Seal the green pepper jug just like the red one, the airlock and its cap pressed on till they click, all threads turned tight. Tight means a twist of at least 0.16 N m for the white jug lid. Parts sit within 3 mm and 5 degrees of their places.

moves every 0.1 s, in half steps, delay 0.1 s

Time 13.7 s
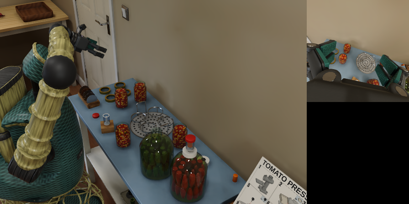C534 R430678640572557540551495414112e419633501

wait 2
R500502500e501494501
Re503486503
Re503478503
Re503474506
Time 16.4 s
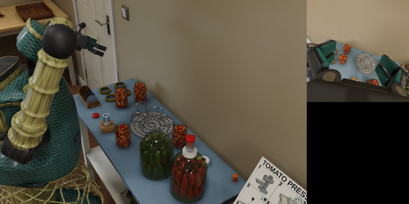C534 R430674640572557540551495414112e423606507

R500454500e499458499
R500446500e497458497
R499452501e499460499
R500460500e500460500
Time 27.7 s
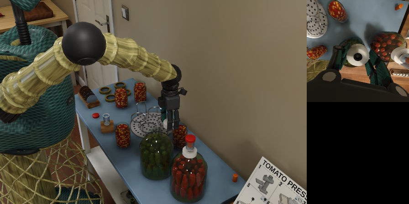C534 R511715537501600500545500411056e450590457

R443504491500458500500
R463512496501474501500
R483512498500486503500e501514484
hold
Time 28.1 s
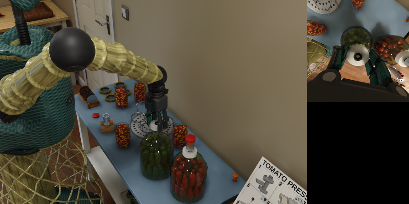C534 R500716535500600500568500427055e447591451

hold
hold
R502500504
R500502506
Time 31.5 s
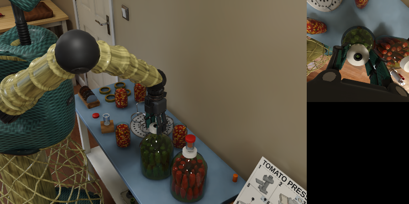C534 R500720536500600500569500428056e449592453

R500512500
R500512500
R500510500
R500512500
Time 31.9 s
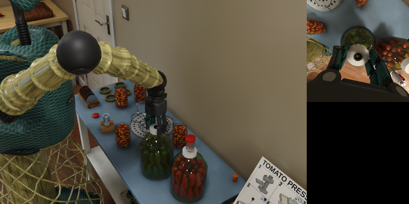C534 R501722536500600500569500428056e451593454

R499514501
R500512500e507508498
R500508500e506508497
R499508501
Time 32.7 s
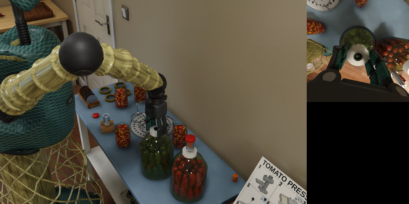C534 R501724536500600500566500425056e452594454

R499508501500564500500
R499508501500590500500
R497508503500600500500
R497506503500602500500e492458561
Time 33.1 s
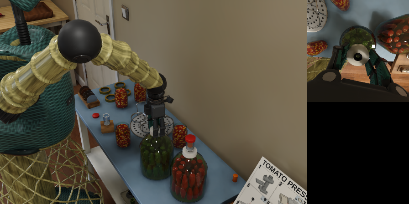C534 R501724536500600500511500401056e450585464

R497506503500602500500
R497506503500602500500
R499506504500600500500
R499506504500600500500
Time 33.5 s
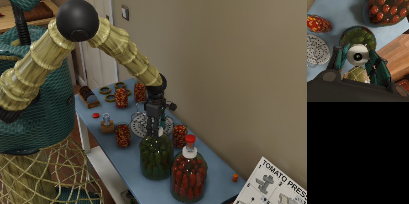C534 R501724536500600500439500421056e447576478

R499506504500602500500
R499506504500602500500
R499506504500602500500
R499504504500602500500
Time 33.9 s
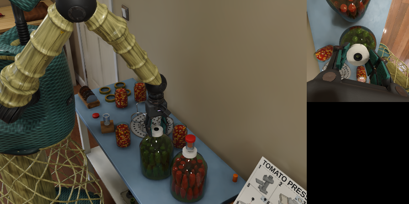C534 R501724536500600500401500485056e444569496

R499504504500602500500
R500504506500602500500
R500504506500600500500
R500504506500598500500
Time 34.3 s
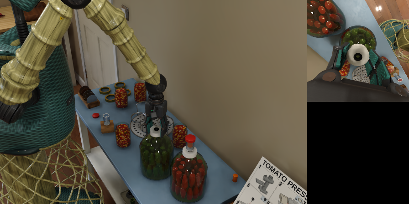C534 R501724536500600500418500558056e441566512

R500504506500580500500
R500504506500558500513
R500504506500532500500
hold
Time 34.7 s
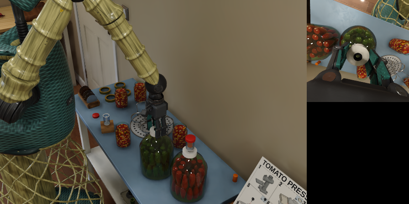C534 R501725537500600500452500587067e439565522

hold
R499498499500494500500
R499498499500458500500
R500500500500418500500
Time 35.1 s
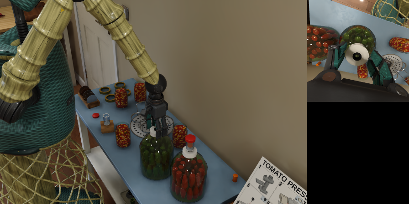C534 R501725537500600500441500581069e440565520

R500500500500400500500
R500500500500398500500
R499500501500400500500
R500500500500400500500
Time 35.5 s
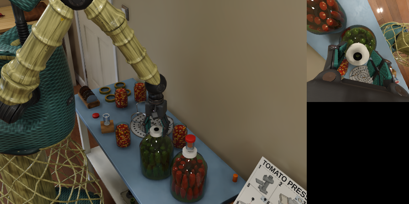C534 R501725537500600500401500517069e443568503

R499500499500400500500
R499500499500400500500
R499500499500400500500
R500500500500398500500
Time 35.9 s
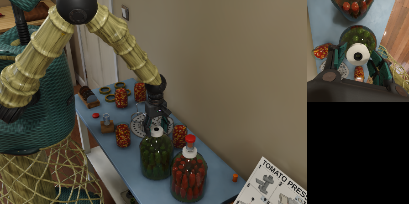C534 R500725537500600500418500443069e446574485

R500502500500398500500
R499502499500400500500
R499500499500400500500
R500500500500400500500
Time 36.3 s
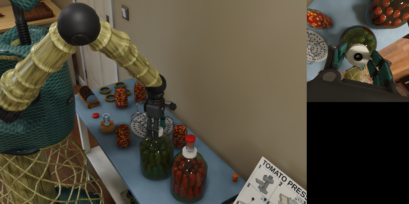C534 R500725536501600500482500402069e449583468

R500500500499400501500
R500500500499400501500
R500500500501400501500
R500500500501406501500
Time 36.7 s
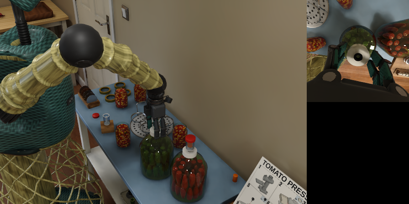C534 R501725536500600500555500417069e452593455

R500502500500442500500
R500502500500480500500
hold
R499498501500500500460
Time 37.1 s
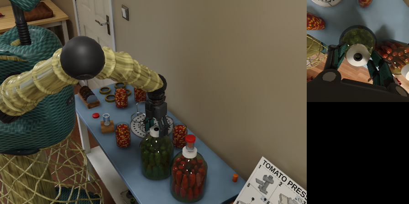C534 R501725536500600500575500434069e452597452

R500498500500500500460
R500500500500502500460
R500500503500502500490
R500500503500502500490
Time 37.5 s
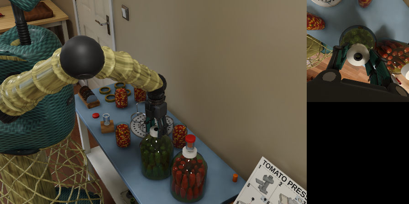C534 R500725536500600500575500434055e452596452

R500502503500516500490
R500504503500536500500
R500504503500564500500e497478524
R500504503500588500500
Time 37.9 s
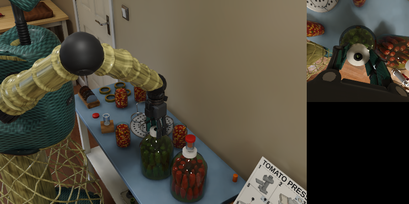C534 R500725536500600500554500416055e452593456

R500504503500598500500
R500504503500600500500
R500502503500600500500
R500502503500600500500
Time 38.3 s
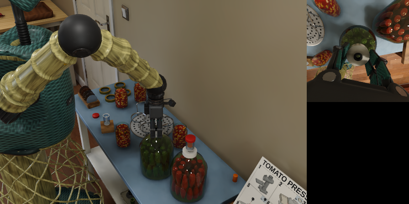C534 R500725536500600500482500402055e449583468

R500502503500600500500
R500502503499600499500
R500502503499600499500
R500502503500600500500
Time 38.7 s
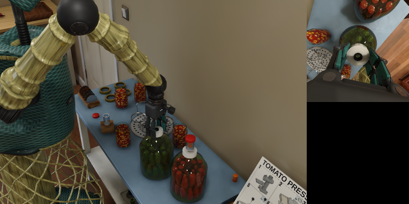C534 R501725536500600500419500441055e446574484

R500502503500600500500
R500502503499596499500
R500500503499584499500
R500500503500570500500
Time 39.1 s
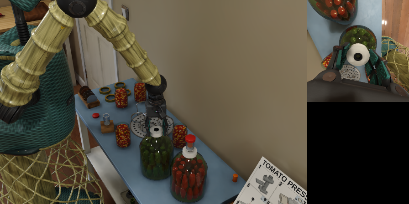C534 R501725536500600500400500508055e443569500

R500500503500552500500
R500500503500534500500
R500500503500518500500
hold
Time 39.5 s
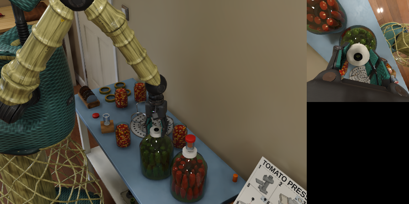C534 R501725536500600500407500537055e442567507

hold
R499500504500514500500
R499500504500532500500
R499500504500546500500
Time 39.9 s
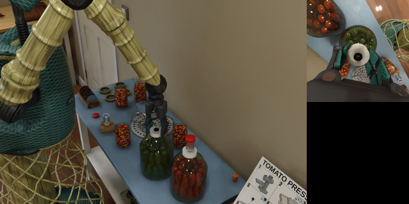C534 R501725536500600500412500548055e442567510

R499500504500554500500
R499500504500556500500
R499500504500558500500
R499500504500554500500
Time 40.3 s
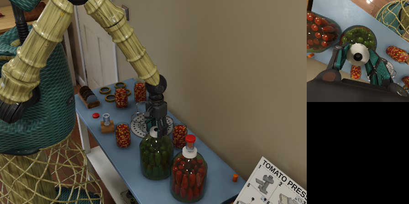C534 R501725536500600500440500580055e440566519

R499500504500548500514
R499500504500528500500
hold
R500500500500502500500
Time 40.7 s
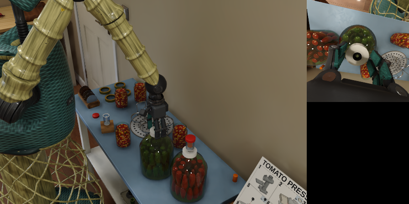C534 R501725537501600500460500592069e439566524

R499500499500494500500
R500500500500454500500
R499500501500412500500
R500500500500394500500
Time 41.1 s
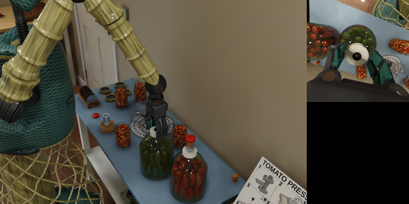C534 R501726537500600500432500573069e440566517

R499500499500392500500
R499500499500394500500
R499500501500394500500
R499500501500392500500
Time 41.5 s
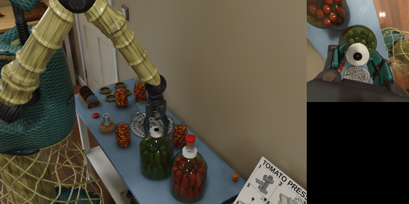C534 R501726537500600500400500499069e444569498

R500500500500392500500
R499500499500394500500
R499500499500394500500
R500500500500394500500
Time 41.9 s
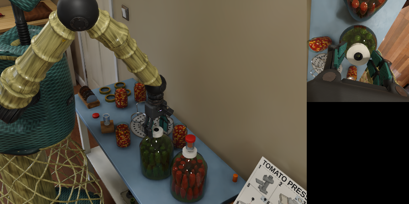C534 R500725537500600500433500426069e447577479

R500500500500394500500
R499500499500394500500
R499500499500402500500
R500500500500438500500
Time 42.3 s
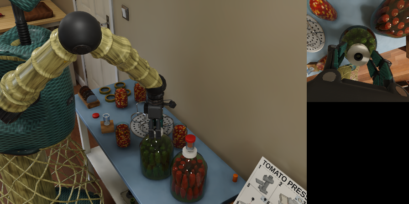C534 R500725536500600500506500400069e450587463

hold
R500500503500498500500
R499500501500500500460
R500500500500500500460
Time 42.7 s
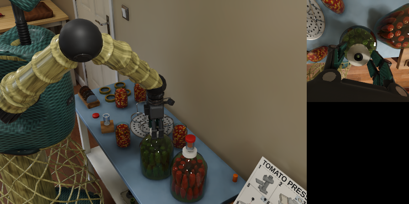C534 R500725537500600500515500401067e451588462

R500500500500500500460
R501500501500500500490
R501500501500504500490
R499502501500516500490
